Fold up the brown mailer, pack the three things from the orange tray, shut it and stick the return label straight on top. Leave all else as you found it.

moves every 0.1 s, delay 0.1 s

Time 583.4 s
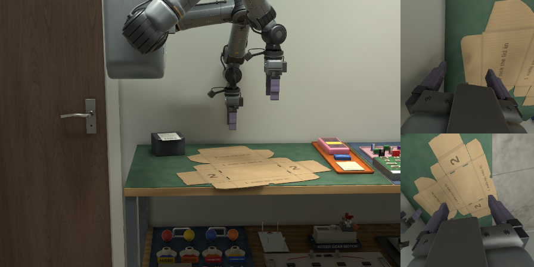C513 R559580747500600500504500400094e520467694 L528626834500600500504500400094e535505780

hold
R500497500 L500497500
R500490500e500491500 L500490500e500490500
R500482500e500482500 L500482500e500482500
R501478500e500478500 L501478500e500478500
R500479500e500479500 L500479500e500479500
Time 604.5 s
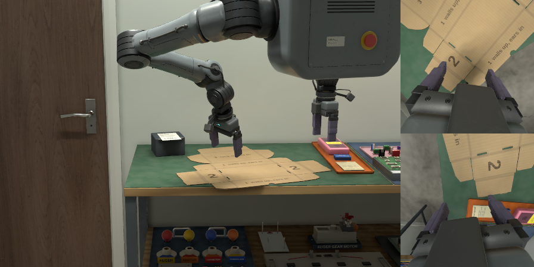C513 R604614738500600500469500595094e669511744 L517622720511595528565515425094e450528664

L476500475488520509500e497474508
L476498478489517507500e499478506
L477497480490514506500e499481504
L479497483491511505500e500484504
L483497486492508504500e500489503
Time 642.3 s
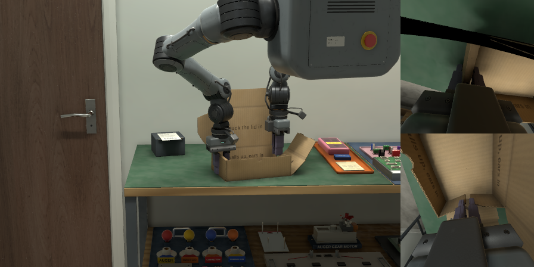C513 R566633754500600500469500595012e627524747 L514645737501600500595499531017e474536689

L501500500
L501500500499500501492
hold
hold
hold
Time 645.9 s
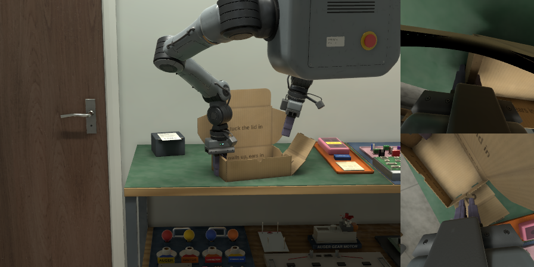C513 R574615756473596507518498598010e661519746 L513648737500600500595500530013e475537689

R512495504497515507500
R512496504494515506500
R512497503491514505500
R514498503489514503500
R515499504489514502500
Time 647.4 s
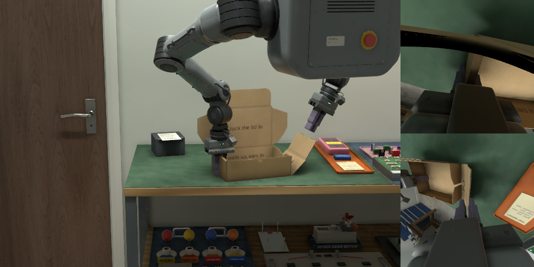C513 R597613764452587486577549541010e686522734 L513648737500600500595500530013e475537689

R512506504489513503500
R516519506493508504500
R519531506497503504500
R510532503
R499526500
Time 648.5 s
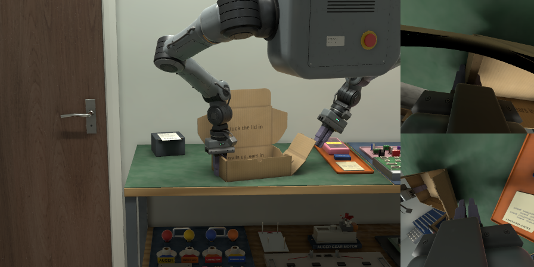C513 R603628766445582483578557525010e685530732 L513648737500600500595500530013e475537689

R472494489500500500540e491501506
R467490488500500500540e489499508
R463489488500500500540
R463492488
R466497489
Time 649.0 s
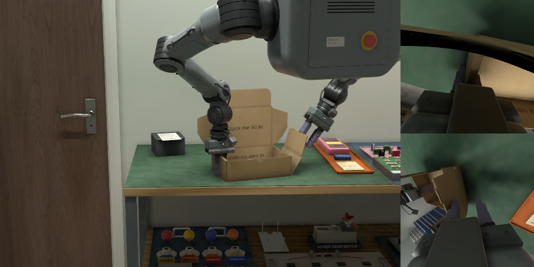C513 R585624760445582483578557525050e678532736 L513648737500600500595500530013e475537689

R470502490
R474508491501500499500
R478512493501500497500
R482516494502500494500e475505508
R485519495503500491500
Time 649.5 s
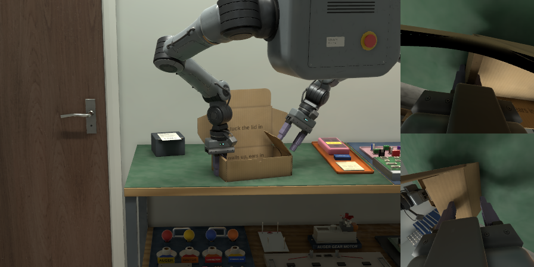C513 R571628755448584484580554525058e667536740 L513648737500600500595500530013e475537689

R488518495504500487500
R492514496505499484500
R495511498505500483500
R498510499505500483500
R499511499506500483500
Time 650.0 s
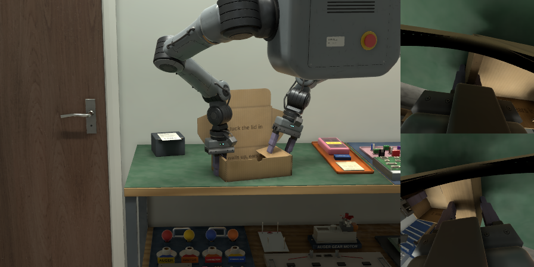C513 R565635754472596491591529529058e648536744 L513648737500600500595500530013e475537689

R500512500506500483500
R502513500505500484500e459499500
R504514501504500487500
R508516502503500492500
R511516502
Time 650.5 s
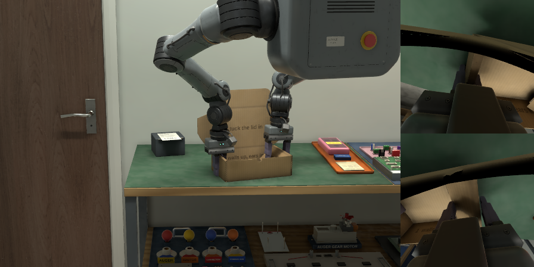C513 R566642754498600500595502531058e630537743 L513648737500600500595500530013e475537689

R511512503
R509508503500500500480
R506504501
R504501500500500499464
R502499500
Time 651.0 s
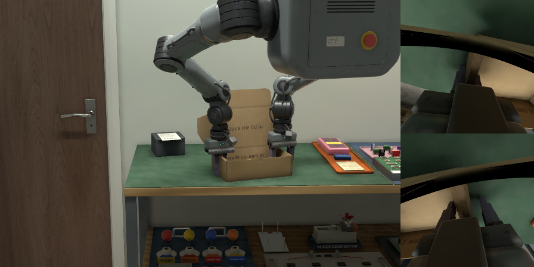C513 R570646755499600500595500531047e632539743 L513648737500600500595500530013e475537689

R504499501500500499472
R506499502
R501499499
hold
hold
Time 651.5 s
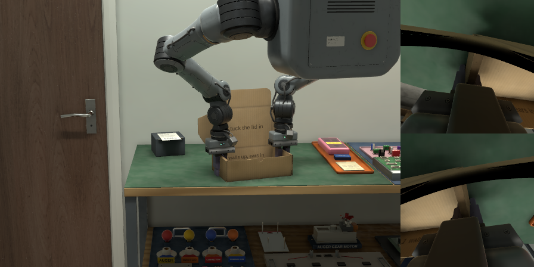C513 R571646755500600500595500530016e633538743 L514648737501600500595499530013e475537689

hold
R500500500500500500490
hold
hold
hold
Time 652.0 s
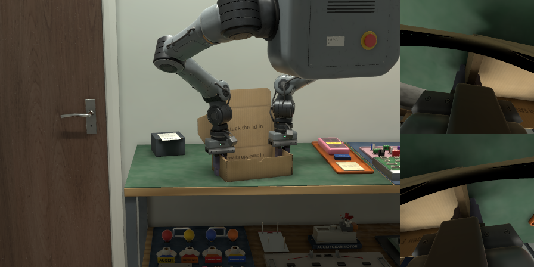C513 R571646755500600500595500530015e633538743 L514648737501600500595499530013e475537689

hold
R499500499500500500494
hold
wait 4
R499503500
R499507500
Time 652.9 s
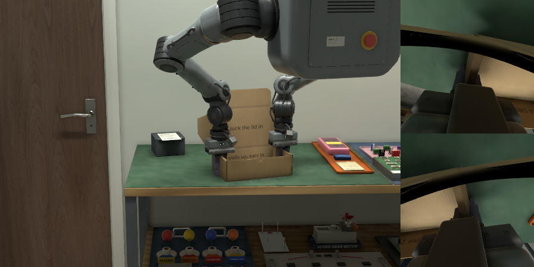C513 R571646755500600500595500530013e632539743 L513648737501600500595499530013e475537689

R499509499
R499513499
hold
hold
hold
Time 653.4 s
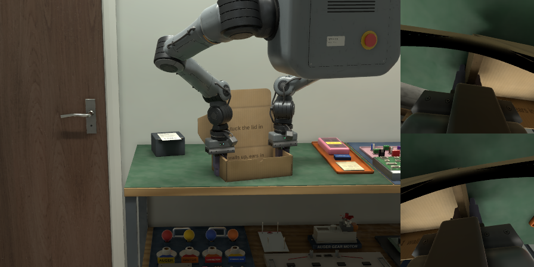C513 R571646755500600501595500530013e632539743 L513648737500600500595500530013e475537689

R500506499 L500502499
R500501499 L501500499
R500497500 L501498499
R500495500 L501495500
R500496501500500500500
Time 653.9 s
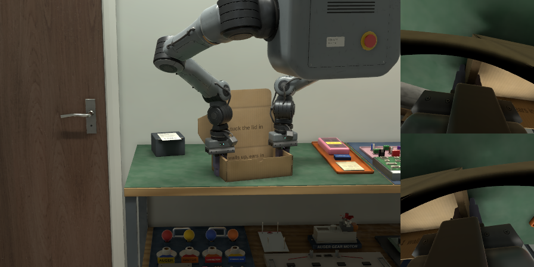C513 R571646755500600500595500531013e633539743 L514647737501600500595499531013e474536689

hold
hold
L500500500
B501500500
B508502493
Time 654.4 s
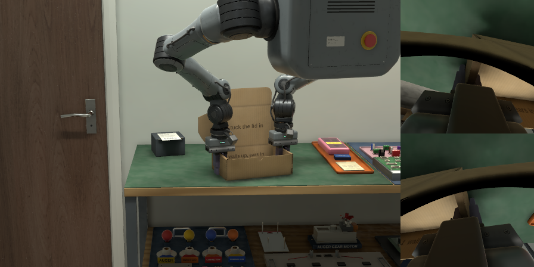C513 R571645755500600500595500531013e633538743 L514646737500600500595500531013e474536689

B520507480
B533512465
B545516454
B552518448
B553518447
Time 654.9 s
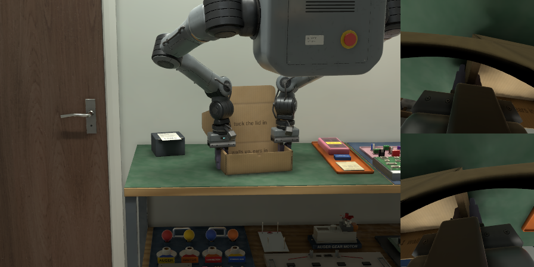C513 R575645773500600500599500517013e636538752 L516646763500600500599500517013e471536721

B551517449
L501500499500500500500 B545515454
B534512464
B521507478
R500501497
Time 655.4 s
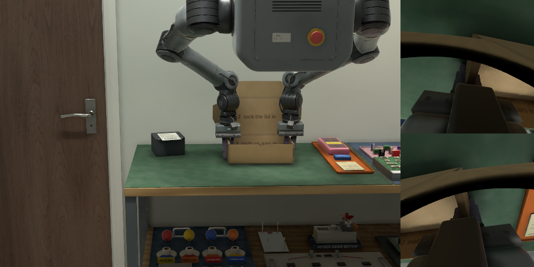C513 R583645792500600500600500502013e640538762 L523646791500600500600500502013e472536756

hold
L500501498
hold
hold
hold
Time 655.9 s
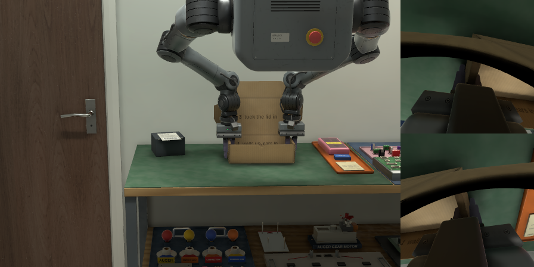C513 R583645791500600500600500502013e640538762 L523646790500600500600500502013e472536756

R511501499 L511501498500499500500
R520502499500499500500 L520502497
R517503499 L517503497
R505503500500500500523 L505503499500500500523
R498502500
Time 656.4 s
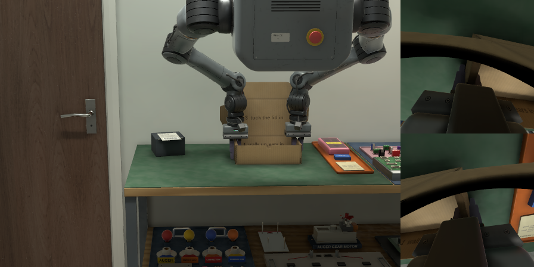C513 R589646791500600500600500503013e644538760 L529647789500600500600500503013e476538757

hold
hold
hold
hold
R501498500 L499499500
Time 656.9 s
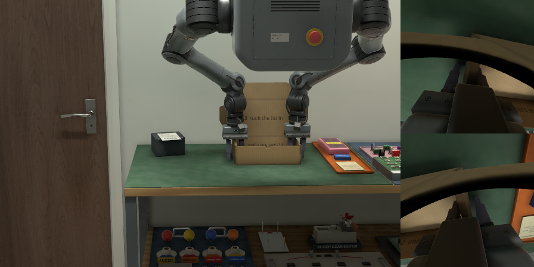C513 R589646791500600500600500503036e644538761 L529648789500600500600500503036e476538757

R501488500 L499489500
R500475500 L500476500
R499461500 L501463501
R503453502500500500540e512474505 L500456500e488475504
R514462513500500500540e513475503 L496457498501502500500e484472503
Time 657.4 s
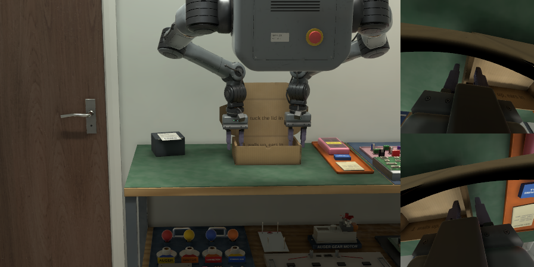C513 R589630791500600501600500503036e649530762 L529633789501600500600499503036e471530758

R527477525499500500540e514482500 L491462497502504500464e480477498
R535490531499500500540e511489499 L488474496504509499500
R538496535500500500540 L487484497507513497500
R539499535 L485490495508514497500
R538500535 L484491495507515497500
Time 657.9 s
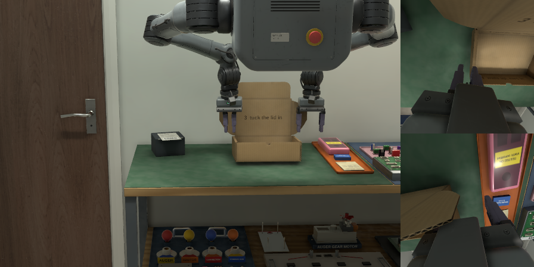C513 R608624808500600500600500503093e655524761 L522619787505599510599497484005e457521753

R539500536 L483491495507515497500
R539501535 L482491495508514497500
R539509528 L483491494508514497500
R537517521 L483490494508515497500
R528521509 L483490494508515497500
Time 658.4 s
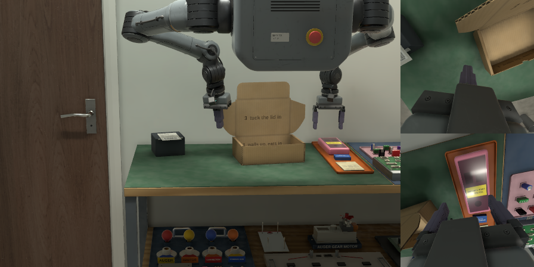C513 R630627825499600500600501503094e651525763 L513613784515596522590496456000e440518741

R517520500 L483490494508514497500
R509513497 L483491494508514496500e474493468
Re501499500 L484491495507514497500
L486492496506512498500
L491495497505509498500
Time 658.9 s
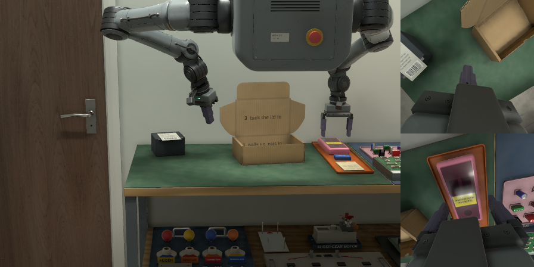C513 R634633825500600500600500503094e651528762 L504608781527592530575500434000e427515724

L495498498
hold
hold
hold
R496507501500498500500
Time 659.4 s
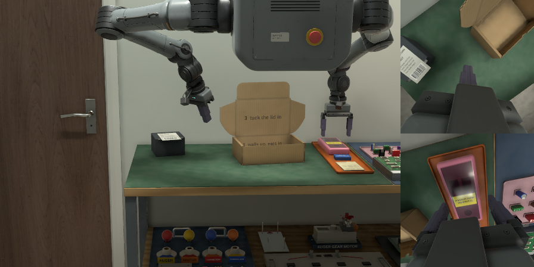C513 R634633825500600500600500503094e651528762 L503608781529591531573500432000e425514722

R492514503500497499500
R493520502
R498523501
R501521500
R499515500
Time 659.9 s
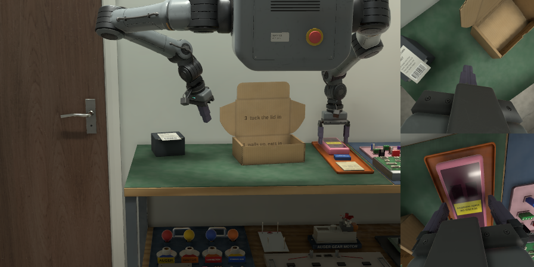C513 R632643825501600500600500505094e640535763 L503608781529591531573500432000e425514722

R499509501 L500500500
R500506500
R501504500
hold
hold
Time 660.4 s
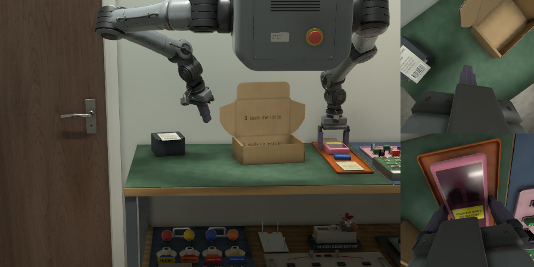C513 R632647825501600500600499505094e637538762 L503608780529591531573500432000e425514722

R500499500500500500487
hold
hold
hold
hold
hold
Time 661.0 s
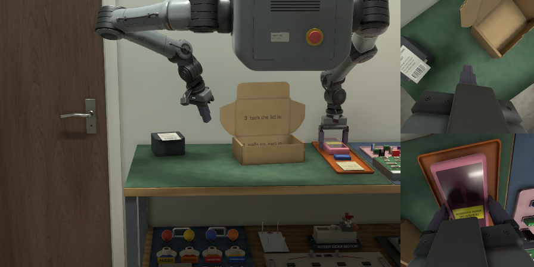C513 R632646825500600500600500505085e637538762 L503608781529591531573500432000e425514722

hold
hold
R499492499
R498483495500498500500
R498473487500494500500
R495467477500490500500
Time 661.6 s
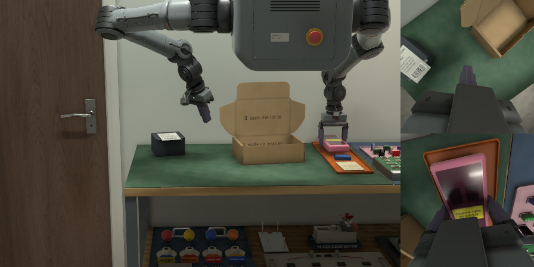C513 R631640822501600500600499509085e648532762 L503608781529591531573500432000e425514722

R493470467500485501500
R492477460499482501500
R491483457499482500500
R490484458500481500500
R486486465500481500500
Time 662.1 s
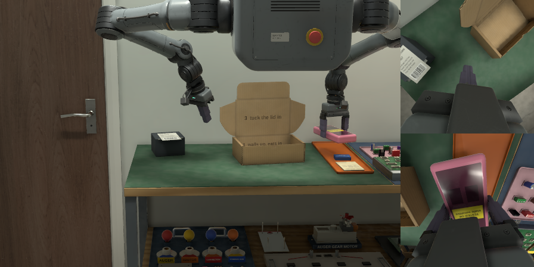C513 R627627801500600501591499541085e670523753 L503608780529591531573500432000e425514722

R481490473499481500500
R475494484499481500500
R472498492499482500500
R470499495499482500500
R470499496500481500500
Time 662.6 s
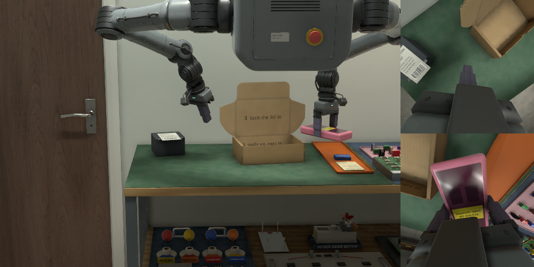C513 R613624793500600500571500571085e667522756 L503608780529591531573500432000e425514722

R470499496500481500500
R470499496500482500500
R470499497500482500500
R470499497500481500500e478496511
R469499497500481500500
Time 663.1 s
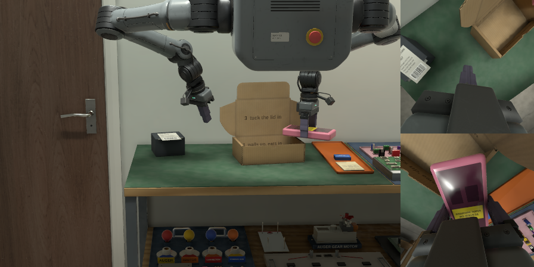C513 R596624791500600500541500591085e655522762 L503608780529591531573500432000e425515722

R468499499500482500500
R465500501500482500500
R464500503500481500500
R463499503500481500500
R463500504500482501500
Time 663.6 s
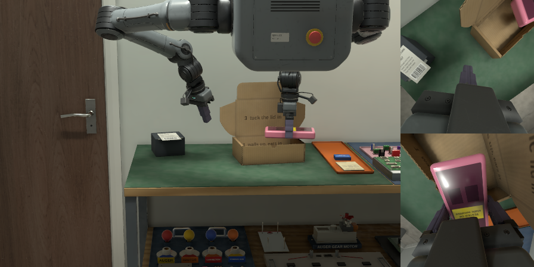C513 R577624791500600500505500600085e638522767 L503608780529591531573500432000e425515722

R465504504500482501500e465499505
R469509503500483500500e465501503
R478525502501490500500e470513499
R488542500
R495543499
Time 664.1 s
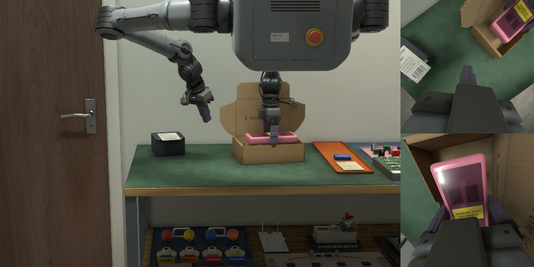C513 R563636792500600500482500598085e620528767 L503608781529591531573500432000e425514722

R499534500500500500500
R501521501
R500512500
hold
hold
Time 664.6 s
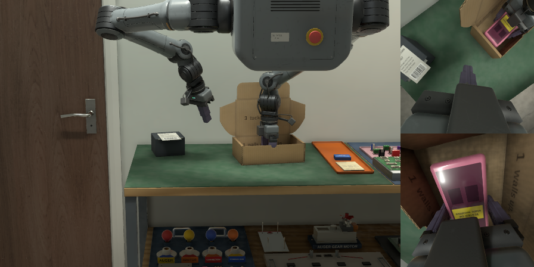C513 R562647792500600500482500598085e616535765 L503608780529591531573500432000e425514722

hold
R501501500500500500510
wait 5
R500501500
hold
hold
hold
R500494500
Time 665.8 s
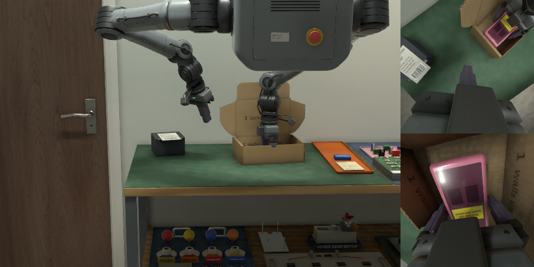C513 R562647792500600500482500598094e616535765 L503608780529591531573500432000e425514722

R500482500
R501468501
R501456501e513471509
R505456500500503500500
R513469499500509500500
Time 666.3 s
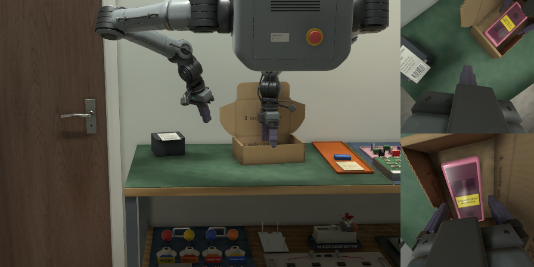C513 R563629792500600501483499599094e623524768 L503608781529591531573500432000e425515722

R521484498500514500500
R525494498499516500500
R527498498499518500500
R528500498500519500500
R527500498500519500500
